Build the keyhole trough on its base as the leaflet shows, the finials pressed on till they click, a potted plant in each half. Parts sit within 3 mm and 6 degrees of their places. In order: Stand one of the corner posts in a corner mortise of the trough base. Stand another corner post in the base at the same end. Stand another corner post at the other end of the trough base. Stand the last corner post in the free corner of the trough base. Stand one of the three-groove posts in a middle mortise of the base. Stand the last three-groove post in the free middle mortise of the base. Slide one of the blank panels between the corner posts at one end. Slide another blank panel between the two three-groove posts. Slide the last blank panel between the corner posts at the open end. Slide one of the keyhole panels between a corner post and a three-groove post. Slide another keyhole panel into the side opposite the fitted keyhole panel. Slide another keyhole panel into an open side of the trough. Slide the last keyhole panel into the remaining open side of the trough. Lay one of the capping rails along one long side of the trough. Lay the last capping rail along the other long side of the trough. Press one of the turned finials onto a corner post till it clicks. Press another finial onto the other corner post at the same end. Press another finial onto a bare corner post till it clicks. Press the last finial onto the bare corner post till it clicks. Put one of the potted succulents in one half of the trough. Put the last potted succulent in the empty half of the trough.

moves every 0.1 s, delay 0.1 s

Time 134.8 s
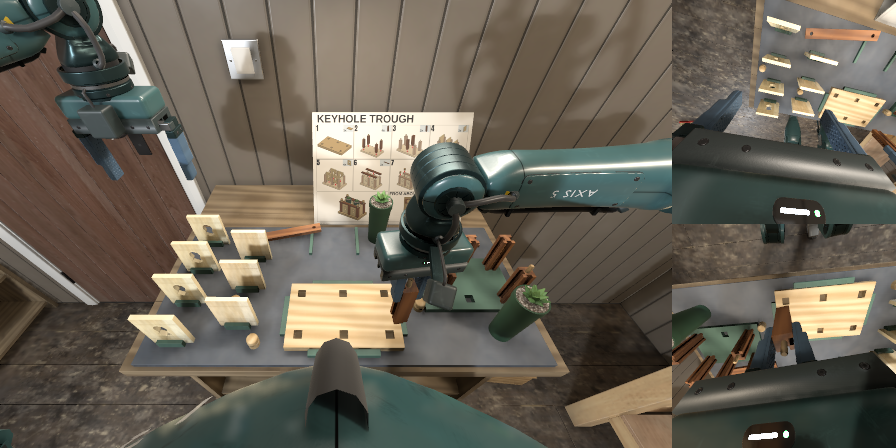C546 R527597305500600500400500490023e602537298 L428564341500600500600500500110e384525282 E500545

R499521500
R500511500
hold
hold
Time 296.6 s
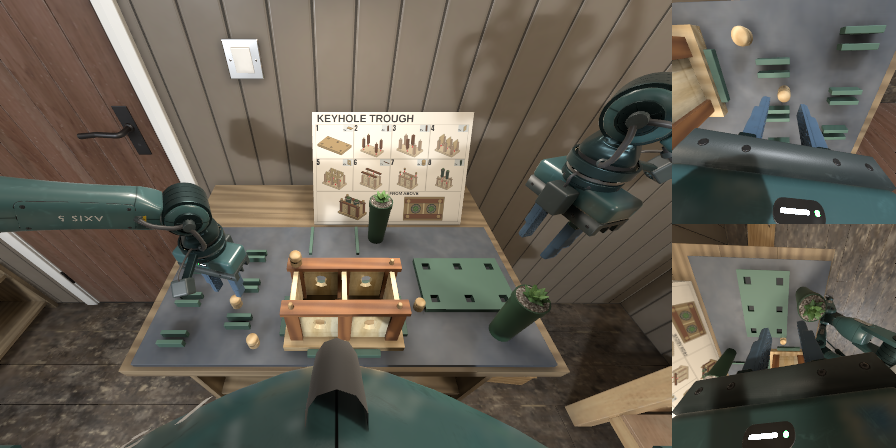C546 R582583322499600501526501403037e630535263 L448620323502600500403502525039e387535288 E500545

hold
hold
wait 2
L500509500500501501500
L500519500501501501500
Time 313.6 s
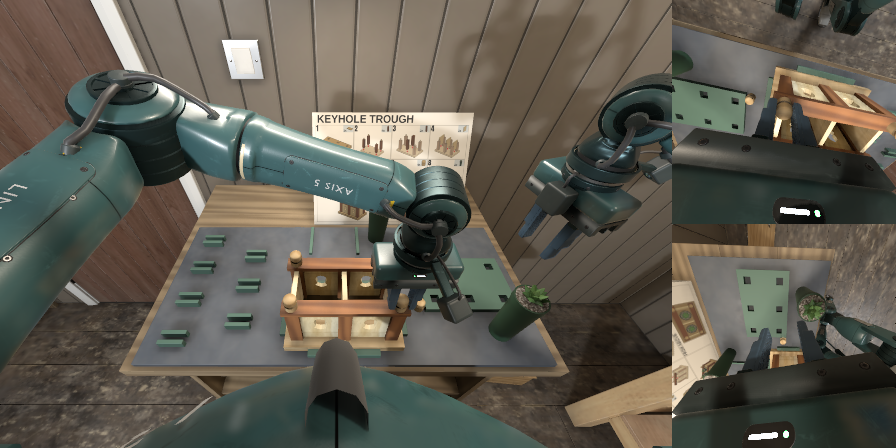C545 R582584322500600501526501403037e630535264 L528601304501600500400501500021e454530311 E500545

L499498500
L500497500
hold
hold
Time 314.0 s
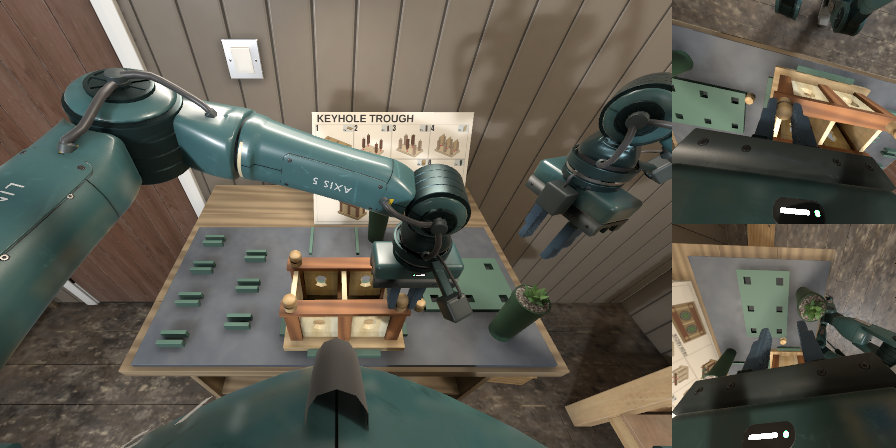C546 R582583322499600501526501403037e630535263 L528601304501600500400501500021e454529311 E500545

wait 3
L500500500
L500502500
L500503500
L500503500
hold
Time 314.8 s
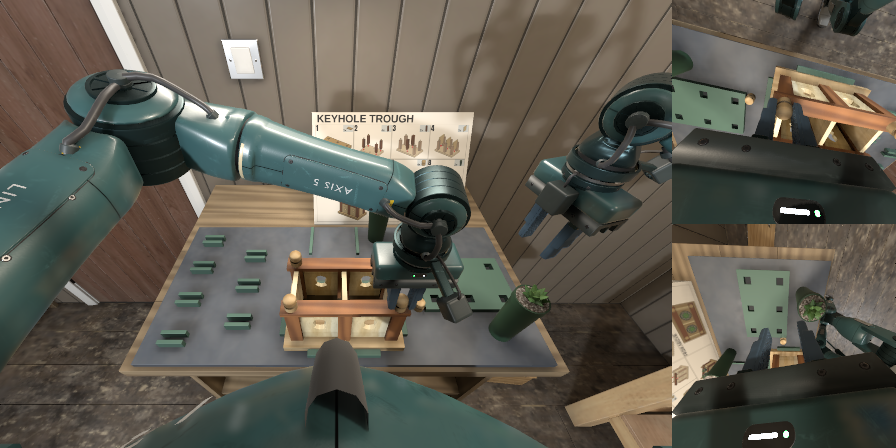C546 R582583322499600501526501403037e630535263 L528601304501600500400501500021e454530311 E500545

L499502500500500500518
hold
L500501500
hold
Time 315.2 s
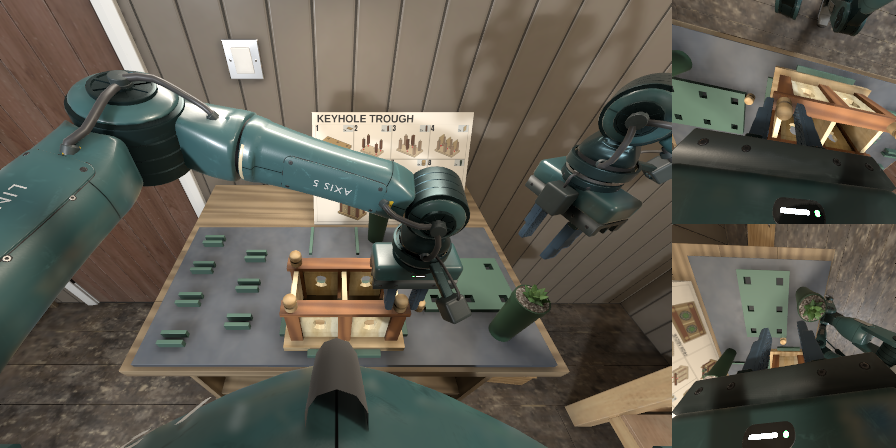C546 R582584322499600501526501403037e630535263 L528602304501600500400501500034e454530311 E500545

hold
hold
R493504500500509499500 L497484500
R486508500500520498500 L491469500
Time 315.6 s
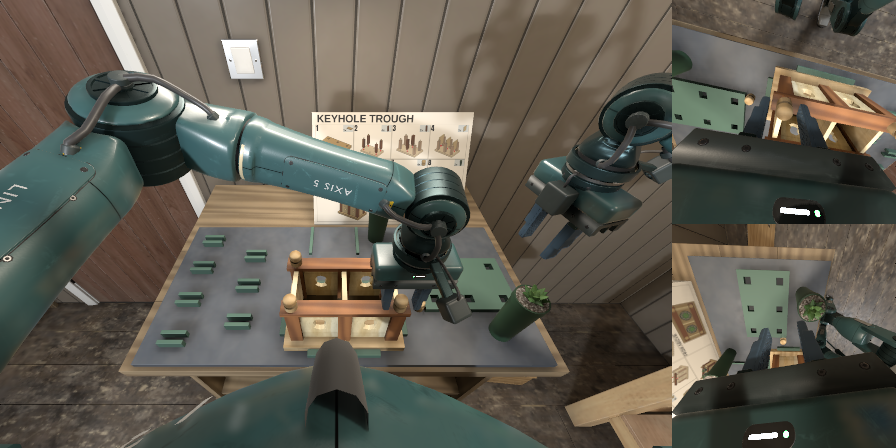C546 R582584322500600501524501403037e630535263 L528601304501600500400501500039e454530311 E500545

R482510500500527497500 L478463502
R481511500500530497500 L465467502
R482511500500532497500e492499516 L455478503
R483510499500533498500e491496515 L449488503
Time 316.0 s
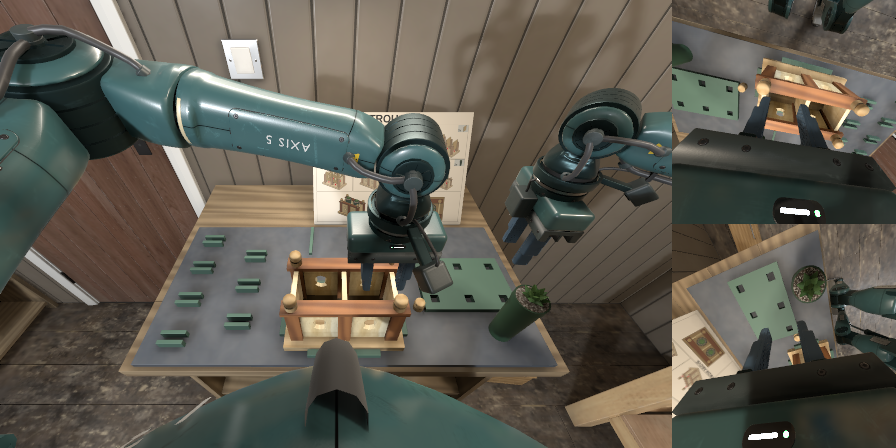C546 R574588322504600500483500401037e627536269 L516586305501600501400501500039e444522310 E500545

R484509499499533498500e491498515 L447494503
R484508499499533498503 L446495503
R485508499499533498500 L446495504
R486509499498533498500 L446496503
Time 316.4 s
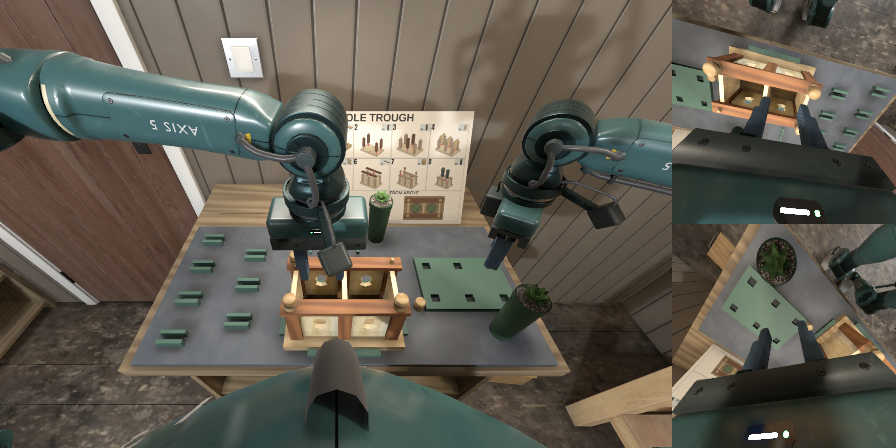C546 R567591321506600496439501421040e623534276 L493583306501600501400501500039e421520306 E500545

R486508499498532498500 L446496503e449501474
R485508499498533498500 L445495504e449502469
R485508499498533499500 L446495503e453505466
R486509499497532500500 L447496503e457507463
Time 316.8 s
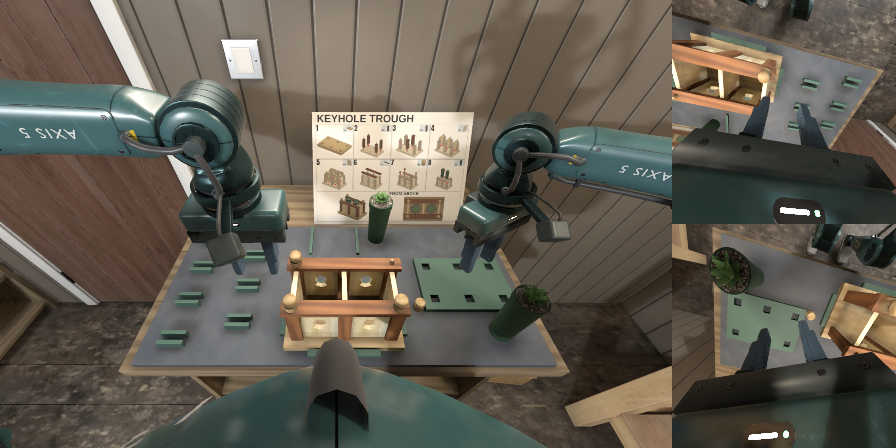C546 R561596321505599490409500459040e619536282 L470581308501600501400501500039e398521295 E500545

R487510499497533500500 L447496504500500500500e461508460
R486510499497533500500 L446495503
R486511499498533500500 L447495503
R487512500498532500500 L449496503
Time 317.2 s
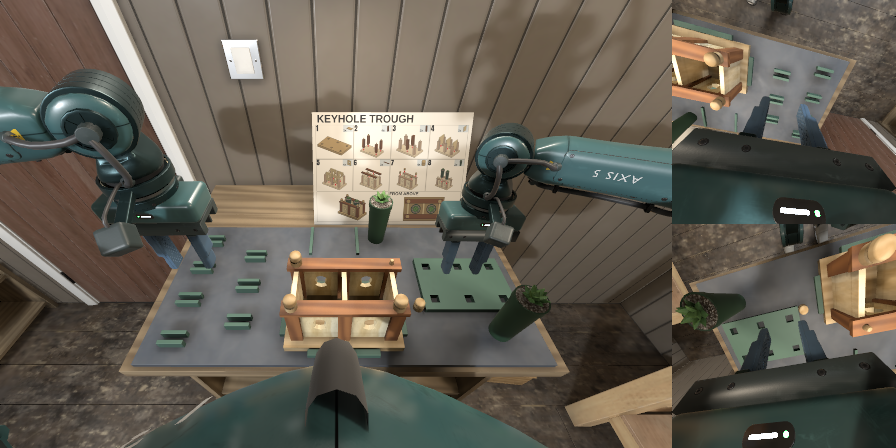C546 R555600320498599484400500507040e617538285 L447580309502600501400502500039e380525277 E500545

R488513500497532501500 L455499503
R488514500497533501500 L464504502
R489515500498533501500 L478511501
R491516500498533502500 L490516501
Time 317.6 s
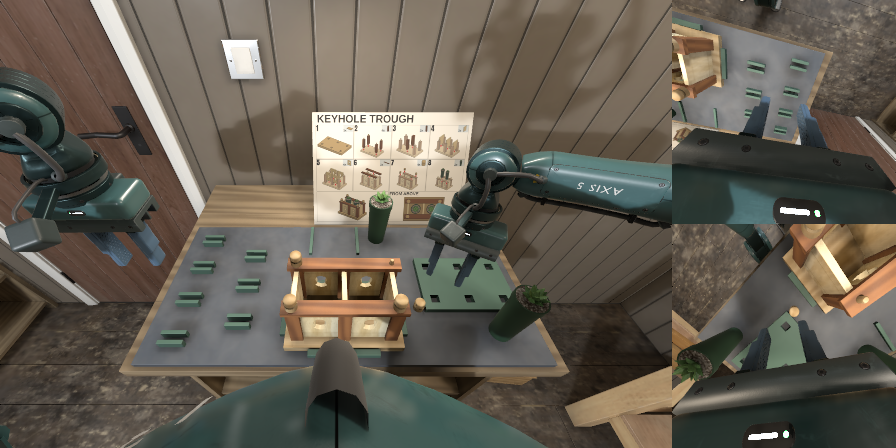C546 R549606320489598483416500554040e616541286 L429580310501600501400501500039e371530262 E500545

R492518501498533502500 L498511501
R493519501499532502500 L500504500
R494520501499529502500e504505495
R496519501499526502500
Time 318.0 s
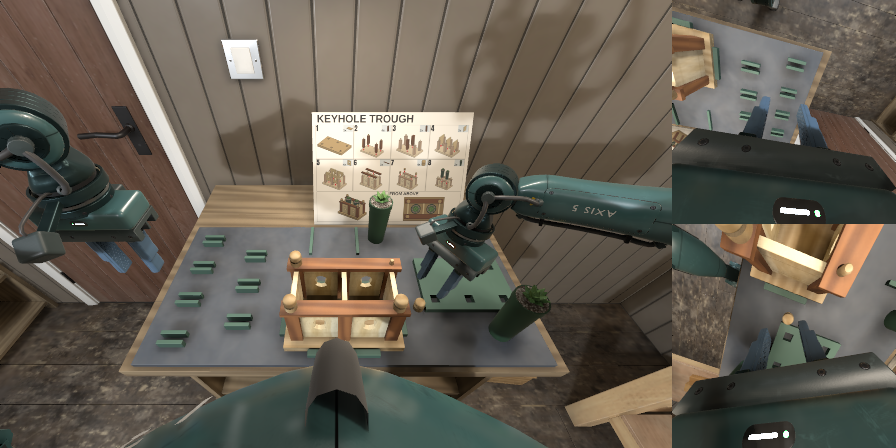C546 R546614321479597489450499587040e617545284 L428584311501600501400501500039e370532260 E500545

R498516501500519502500
R499513500500512501500
R499507501500506500500
R500503501
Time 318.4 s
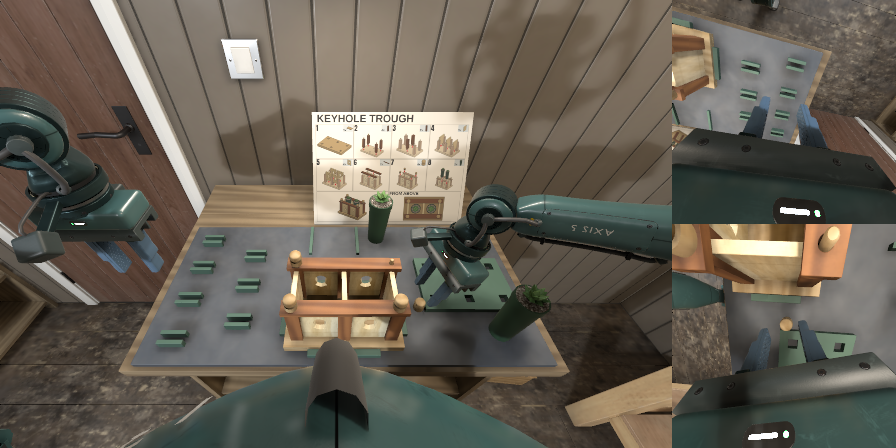C546 R545620321475597494473500596040e618547283 L428584311501600501400501500039e370532260 E500545

hold
hold
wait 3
R499509500500500501500
R499518500
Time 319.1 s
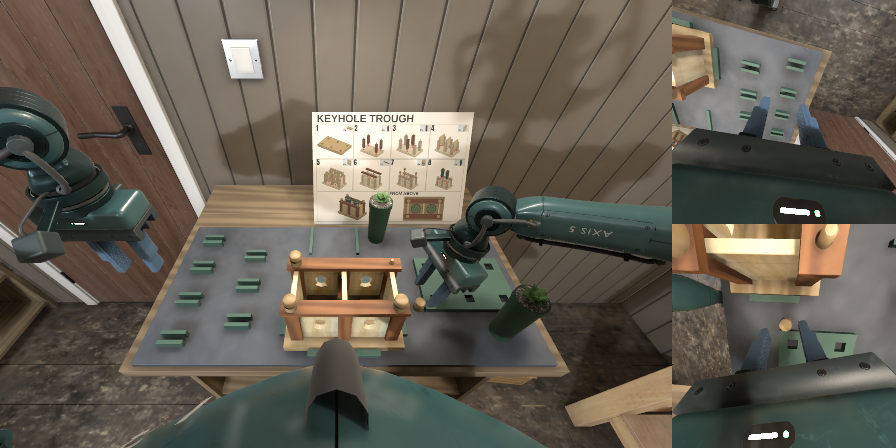C546 R545620321475597494474499597040e618548283 L428584311501600501400501500039e371532260 E500545

R499523500
R499522500
R500518500
R500513500
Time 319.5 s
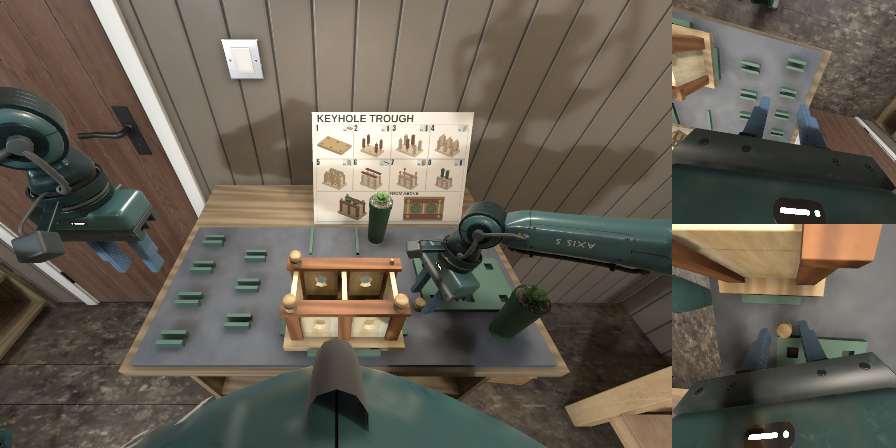C546 R544629321474596494474500597040e616552283 L428584311501600501400501500039e371532260 E500545

R500507500
R500503500
hold
hold
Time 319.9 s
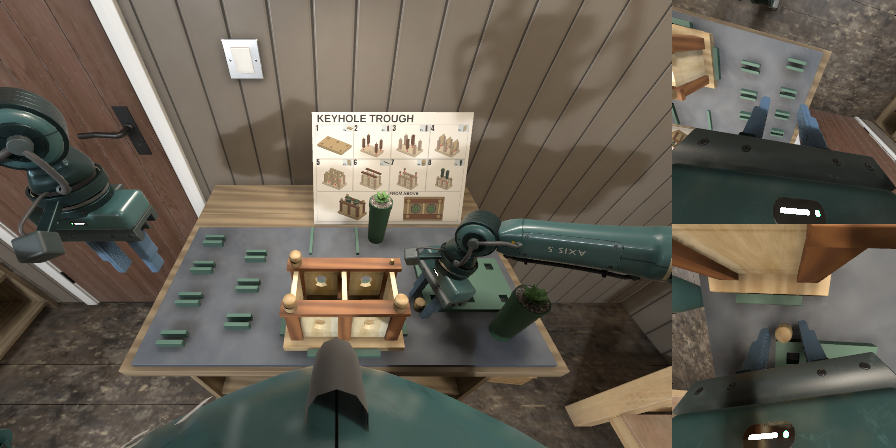C546 R544633321474596494474499597040e616553284 L428584311501600501400501500039e371532260 E500545

R500500500500500500460
hold
hold
hold
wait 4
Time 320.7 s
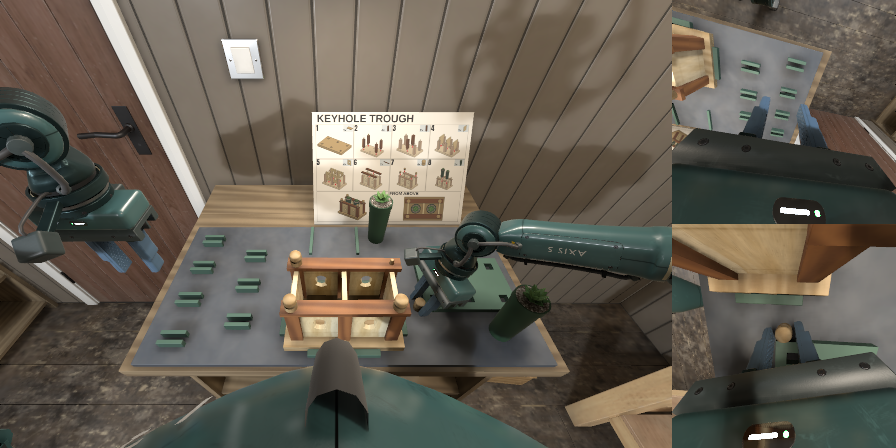C546 R544633321474596493474500597025e616553284 L428584311501600501400501500039e371532260 E500545

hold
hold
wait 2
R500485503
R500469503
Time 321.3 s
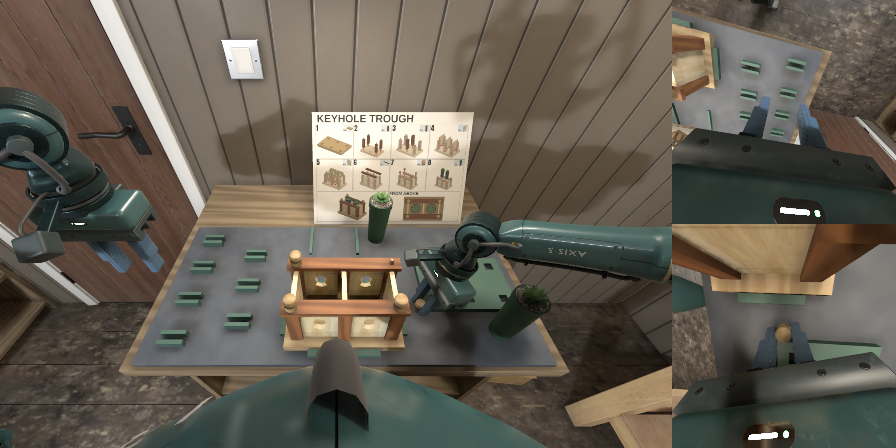C545 R545633321474596493474500597021e616553284 L428584311501600501400501500039e370532260 E500545

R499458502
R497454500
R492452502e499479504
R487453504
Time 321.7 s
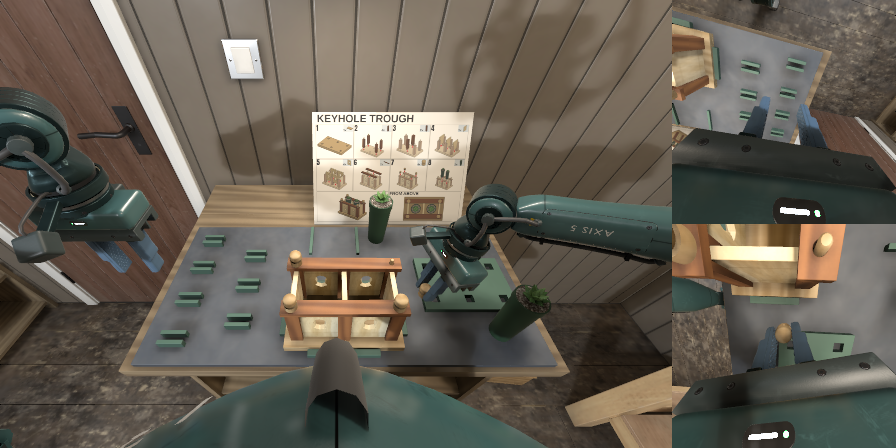C546 R544617321474596494474499597021e618547282 L428584311501600501400501500039e370532260 E500545

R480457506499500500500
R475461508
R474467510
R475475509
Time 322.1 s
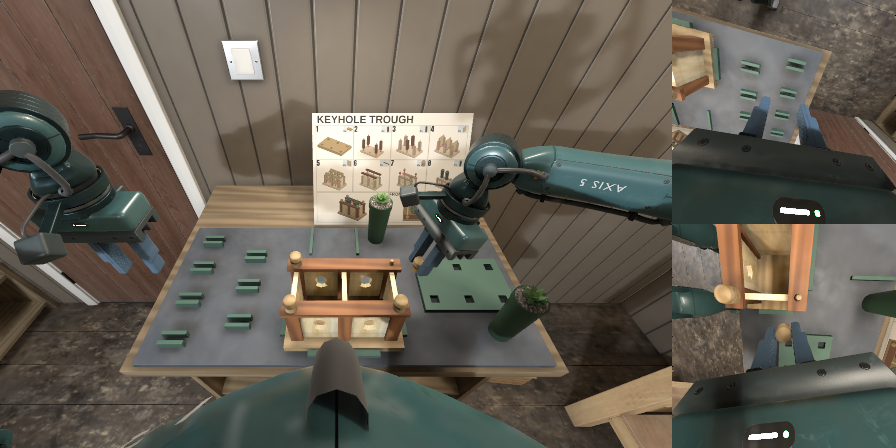C546 R536598324474596493474500597021e614540288 L428584311501600501400501500039e370532260 E500545

R480486507
R485497505
R492507503
R497513501
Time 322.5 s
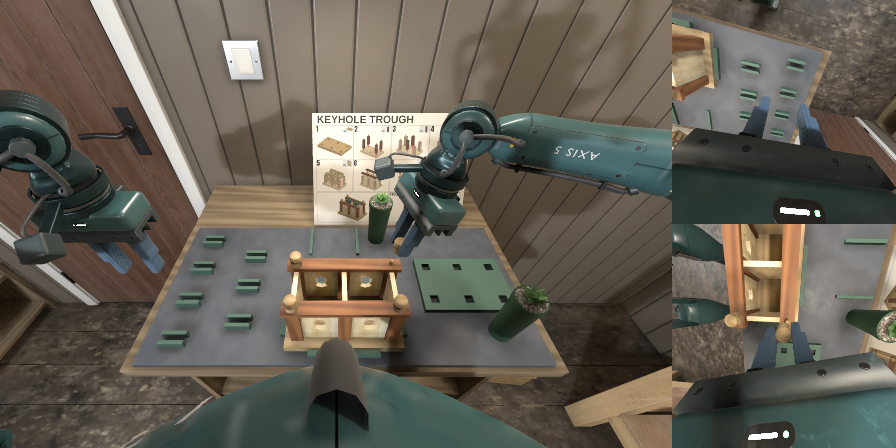C546 R527591327474596493474500597021e607538294 L428584311501600501400501500039e371532260 E500545

R500510501
R500505501
hold
hold
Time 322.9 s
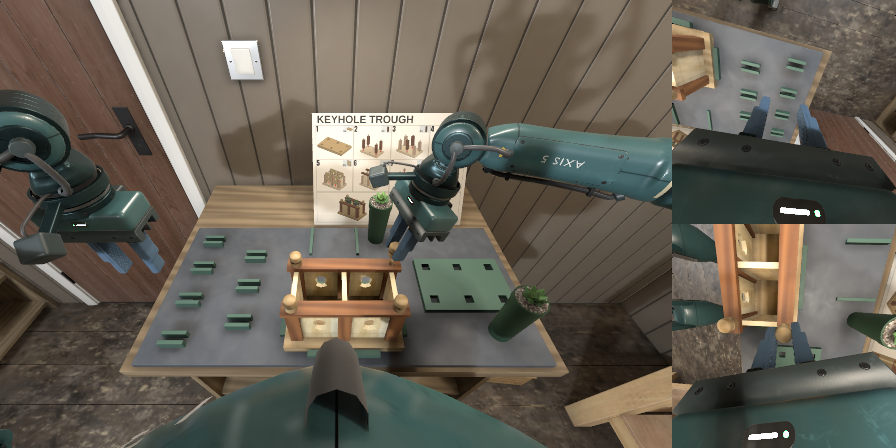C546 R527595327474596493474500597021e606539295 L428584311501600501400501500039e370532260 E500545

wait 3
R500502500
R500505500
R500508499
R500509500
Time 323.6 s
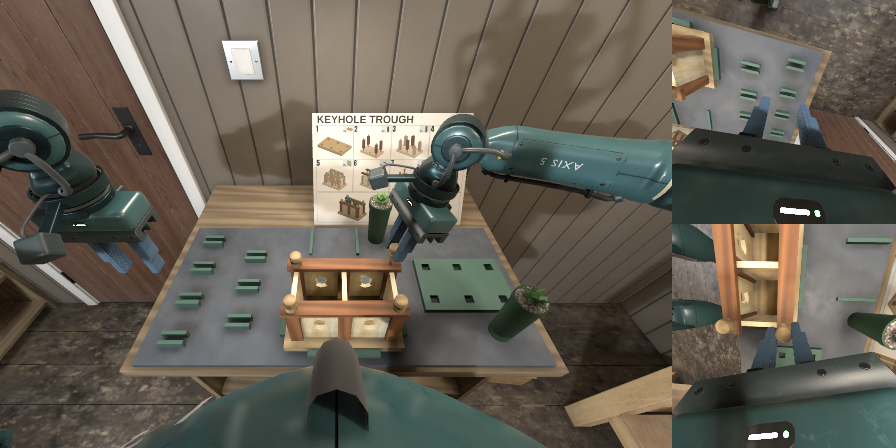C546 R526596327474596493474500597021e606540295 L428584311501600501400501500039e370532260 E500545

R500508500
R500507500
R500505500
R500504500
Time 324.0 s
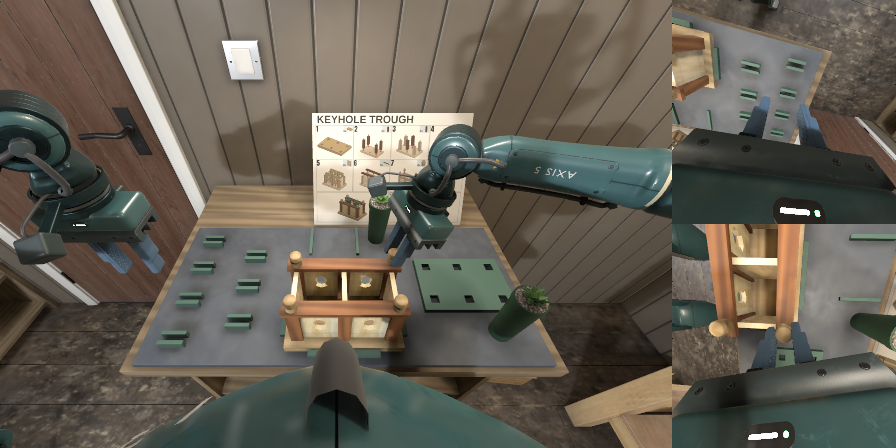C546 R526600327474596493474500597021e606542295 L428584311501600501400501500039e370532260 E500545

hold
hold
hold
R500502500
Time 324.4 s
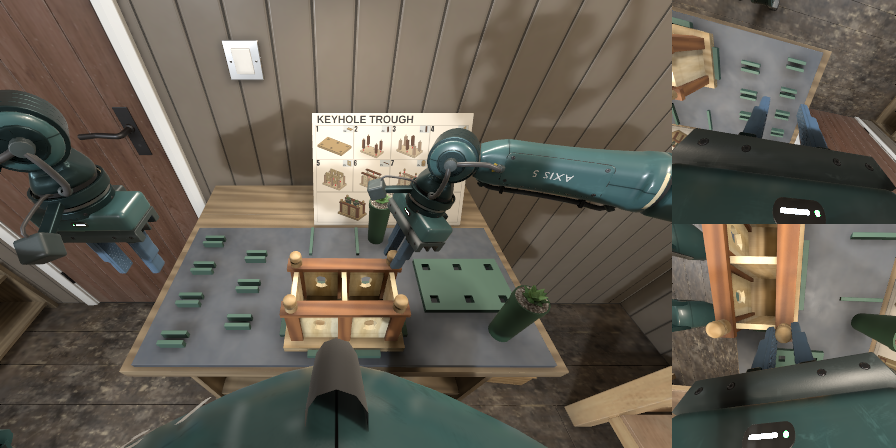C546 R526601327474596493474500597021e606542295 L428584311501600501400501500039e370532260 E500545

R500505500
R501506500
R501506500
hold
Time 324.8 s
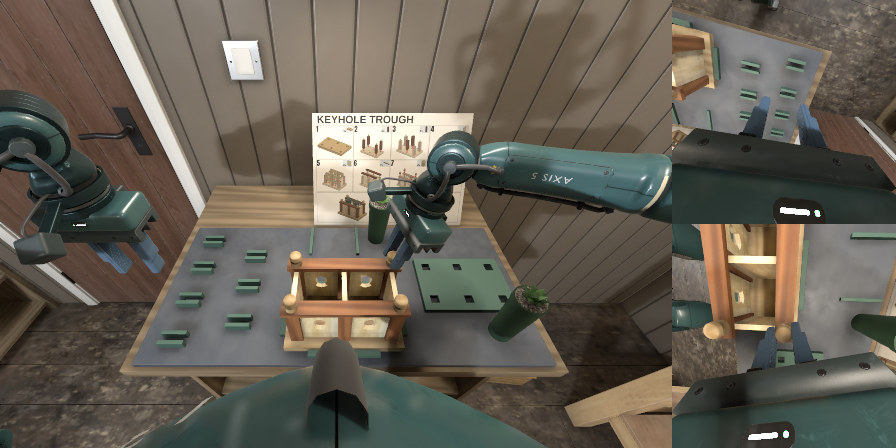C545 R526602327474596494474499597021e606542295 L428584311501600501400501500039e371532260 E500545

R501505499
R501502499
R501499499
R501497500
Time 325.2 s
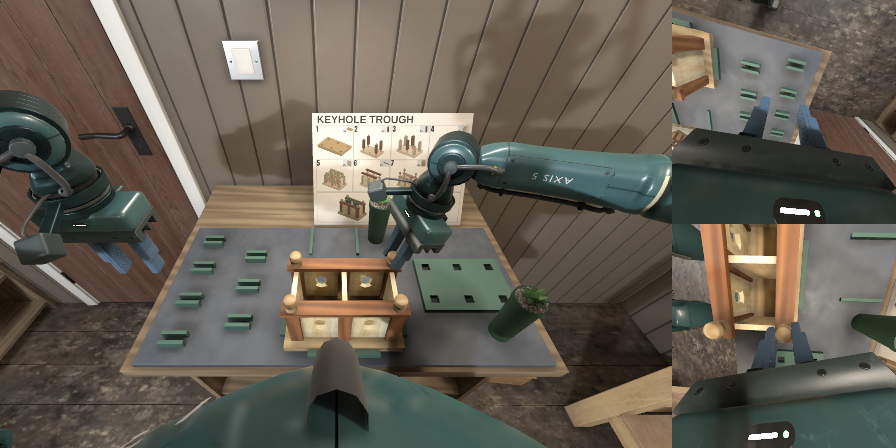C546 R526602327474596494474499597021e607542295 L428584311501600501400501500039e371532260 E500545

R500496500
hold
hold
hold
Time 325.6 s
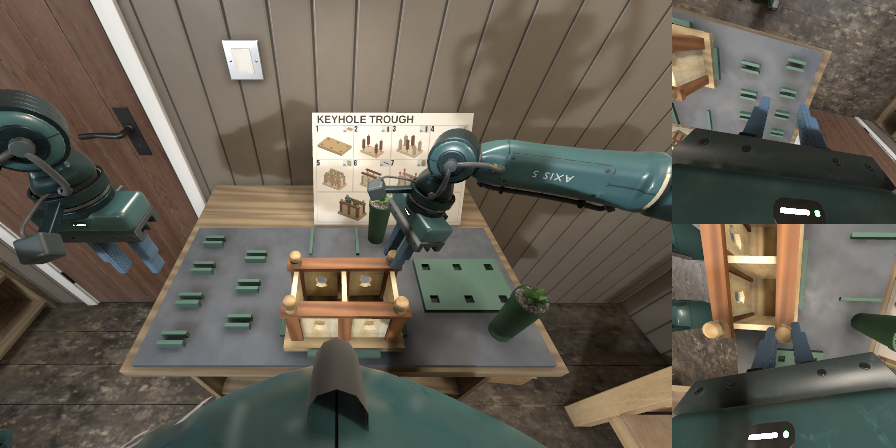C546 R526601327474596494474500597021e606542295 L428584311501600501400501500039e371532260 E500545

hold
hold
R501500500
R500503500e499497501
R500504500
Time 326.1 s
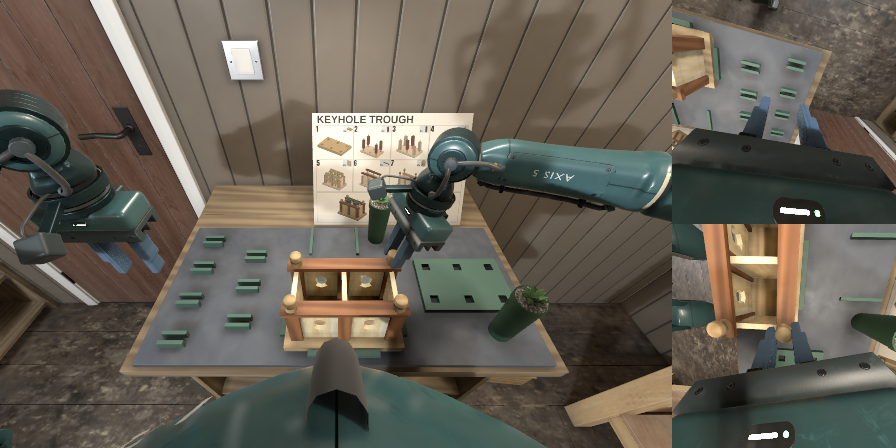C546 R527601327474596493474500597021e606542295 L428584311501600501400501500039e371532260 E500545

R500503500
hold
R500502500499500500518
hold
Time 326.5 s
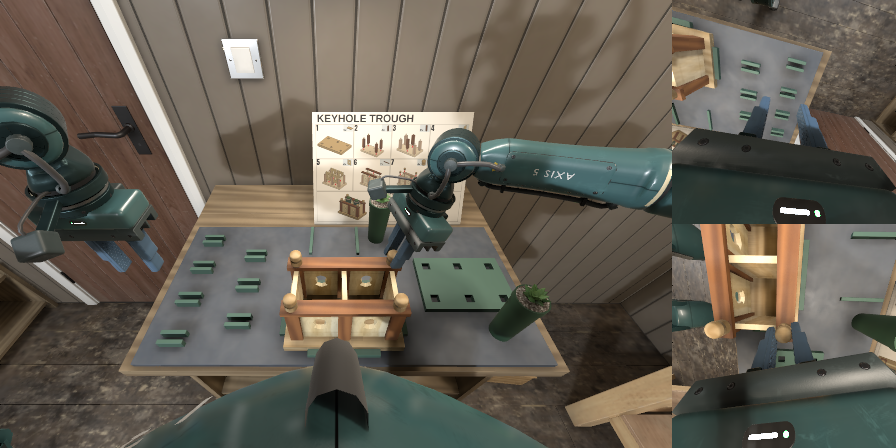C545 R526601327474596493474500597021e606541295 L428584311501600501400501500039e371532260 E500545

hold
R500500499
hold
hold
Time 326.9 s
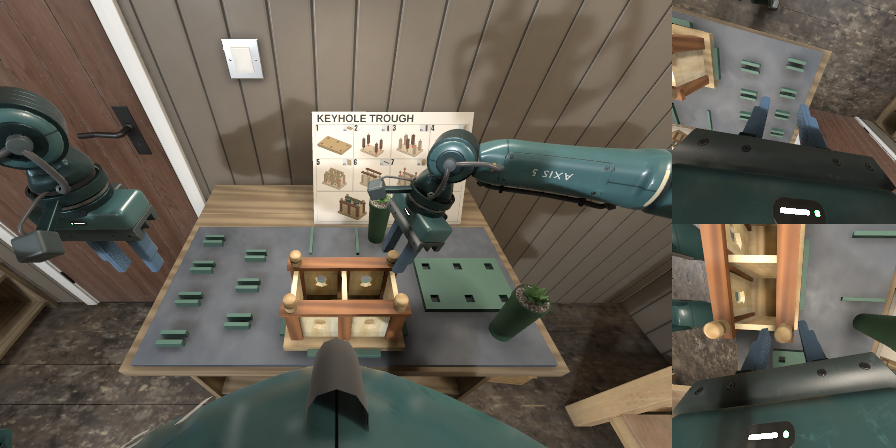C546 R526601327474596492474501597039e606541295 L428584311501600501400501500039e371532260 E500545

hold
R502485500501498499500
R505472498501494498500
R516471494501487497500
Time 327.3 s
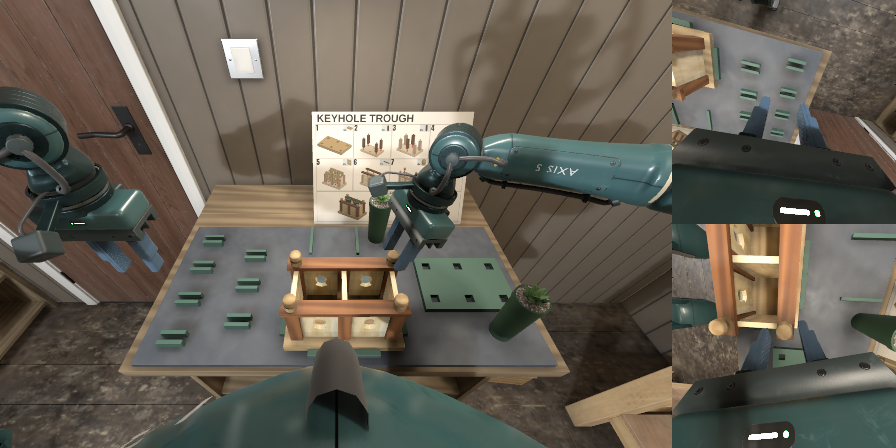C546 R527597327475597493472500596039e606540295 L428584310501600501400501500039e370532260 E500545

R529479489501481497500
R541488486502475496500
R547495484503471495533
R548499483504469495500
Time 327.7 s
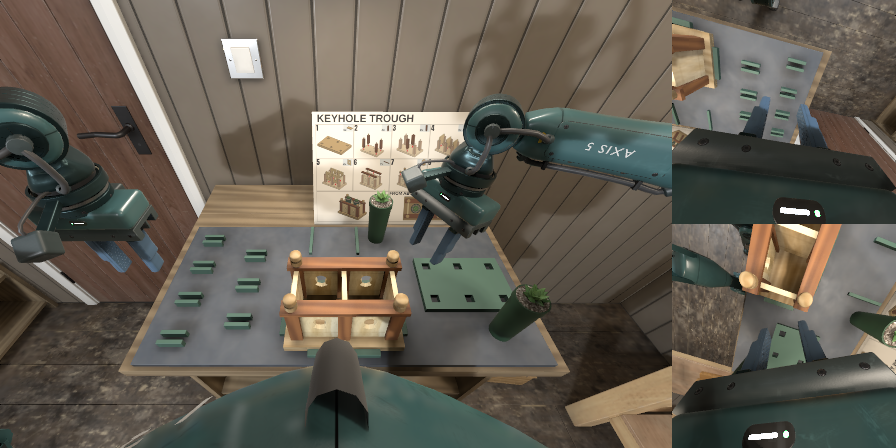C546 R541589322484598489444500583039e612536289 L428584311501600501400501500039e370532260 E500545

R547500483505468495500
R546499485505468496500
R546499485505468497500
R547499485506469497500
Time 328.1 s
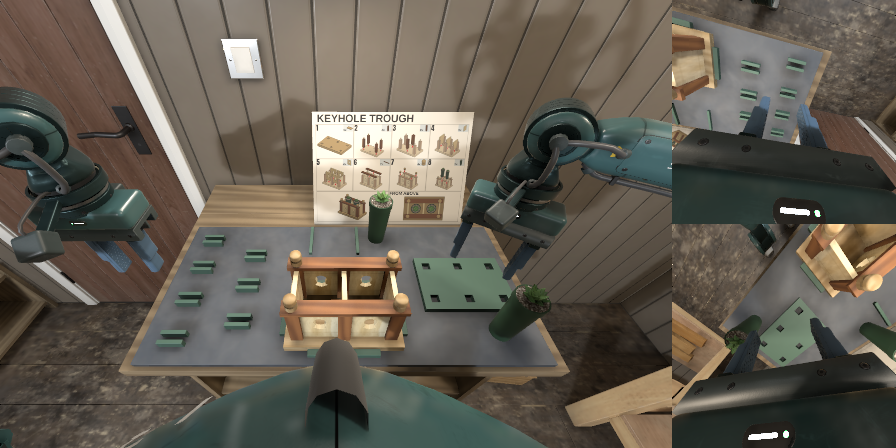C546 R561589315494600492412499548072e623536276 L428584311501600501400501500039e371532260 E500545

R547499485506470497500
R541502487504476498500
R532507490503482499500
R519513494502487500500
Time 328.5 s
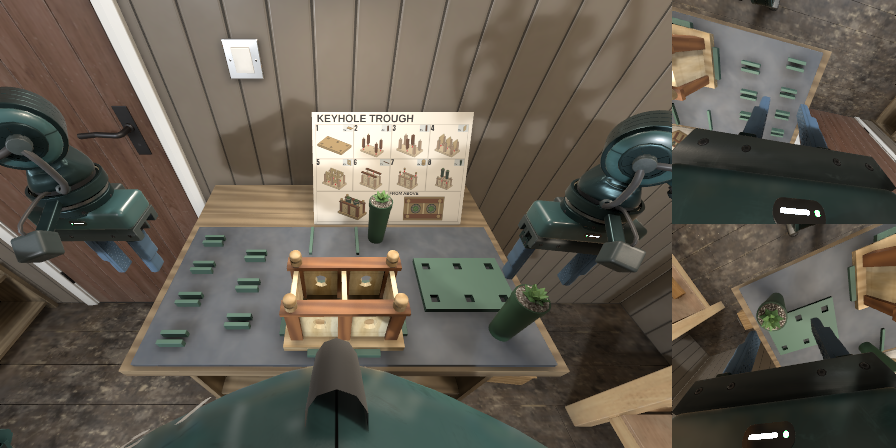C545 R580589309500600499401500510072e632537258 L428584311501600501400501500039e370532260 E500545

R508515497502492500500
R502511499
R500504500
hold
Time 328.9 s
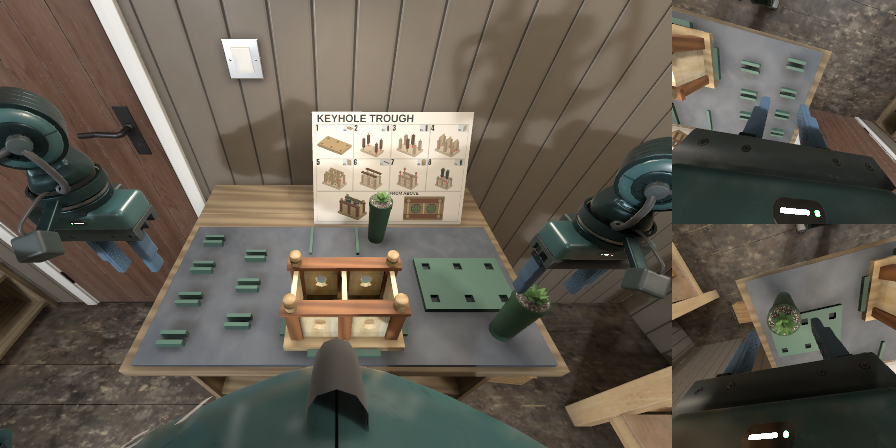C546 R584594308500600501400500500072e634539251 L428584311501600501400501500039e371532260 E500545

hold
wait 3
R500510500
R500520500
R500526500499499500500
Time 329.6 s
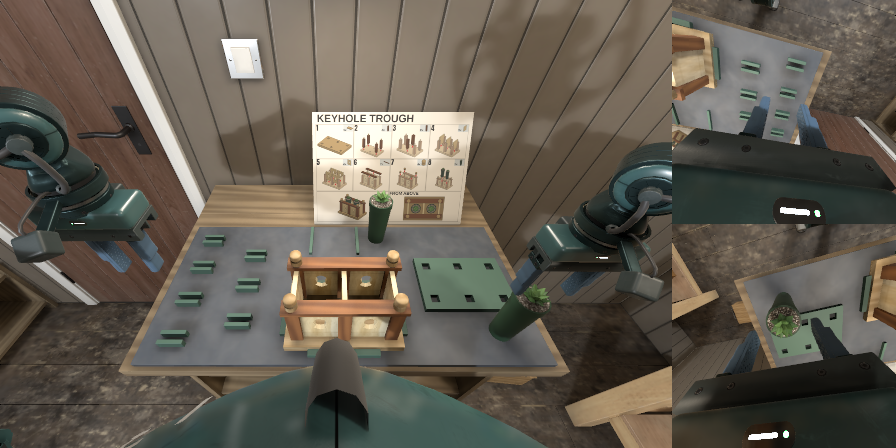C546 R583597308500600501400500500072e634539251 L428584311501600501400501500039e371532260 E500545

R500525500e499502505
R500520500e499501503
R500514500e500500502
R500508500
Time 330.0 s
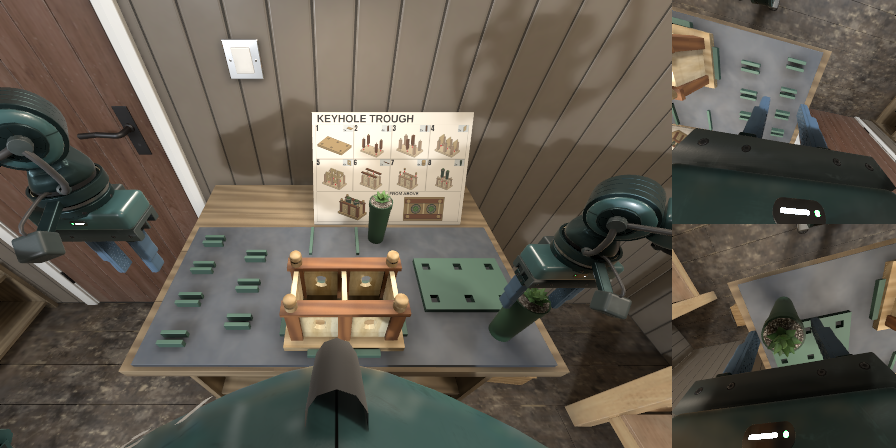C546 R583607308500600500400500499072e633540253 L428584311501600501400501500039e371532260 E500545

R500503500
hold
hold
R500500500500500500460
R500500500500500500460
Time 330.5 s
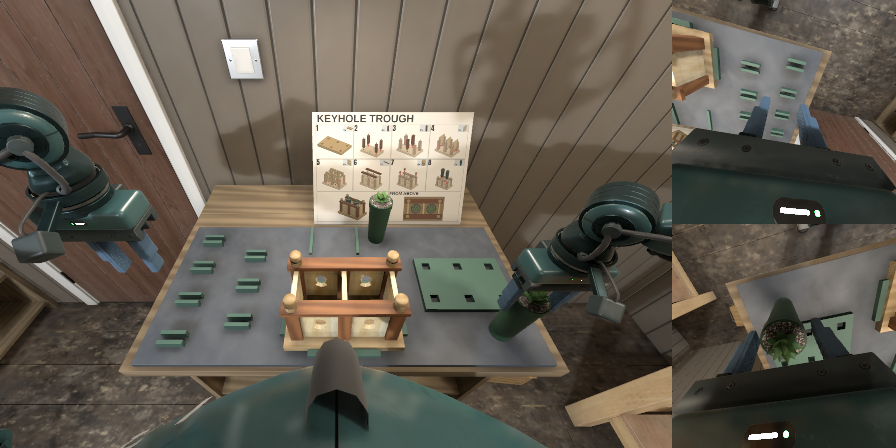C546 R583609308500600500400500499072e633540253 L428584311501600501400501500039e371532260 E500545

R500500500500500500460
R500500500500500500460
R500500500500500500460
R500500500500500500490
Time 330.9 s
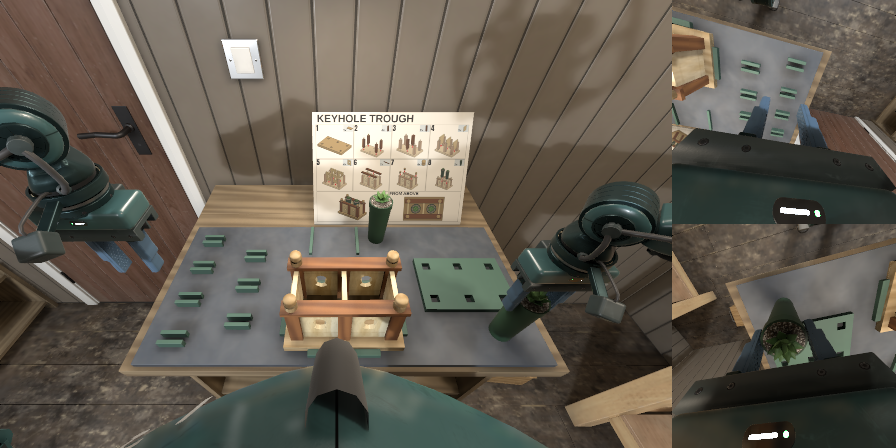C546 R583609308500600500400500499055e633540253 L428584311501600501400501500039e370532260 E500545

R500500500500500500490
R500500500500500500490
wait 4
R498484500
R495468501
R487458502
R478457503
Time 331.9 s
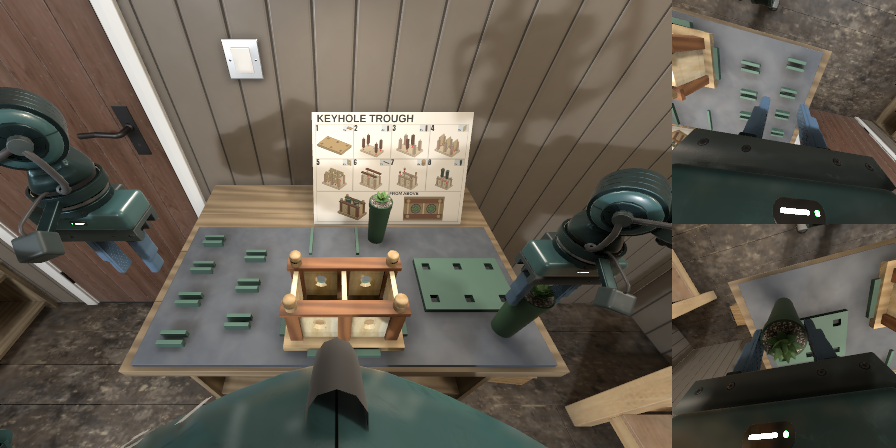C546 R582602308500600500400500499055e633539253 L428584311501600501400501500039e370532260 E500545

R468461504
R460467505
R456472505
R454474506e477483542
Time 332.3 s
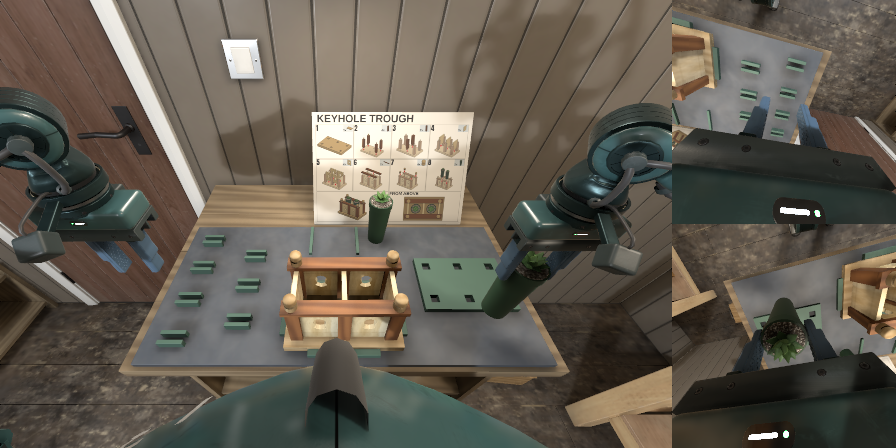C546 R569585310500600500400500499055e629535264 L428584311501600501400501500039e370532260 E500545

R454475506
R454475505
R454475505500501500500
R454475506
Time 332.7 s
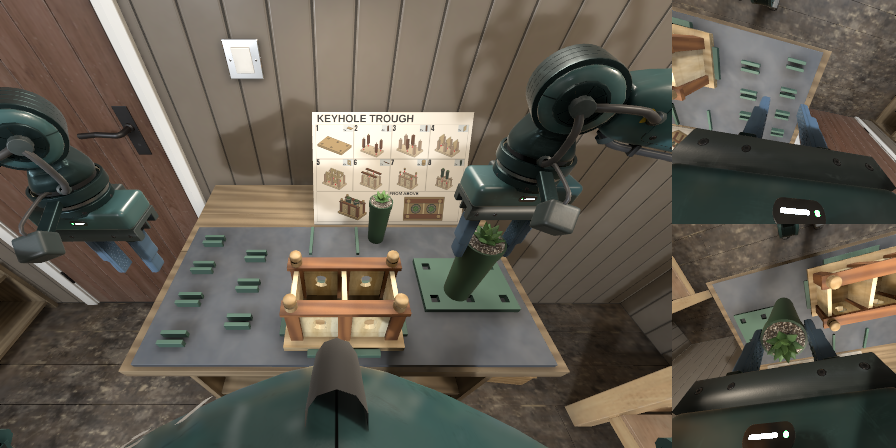C546 R550574312500600500400500499055e618528282 L428584311501600501400501500039e371532260 E500545

R454475506
R454477505
R456486505
R460498505e466490518
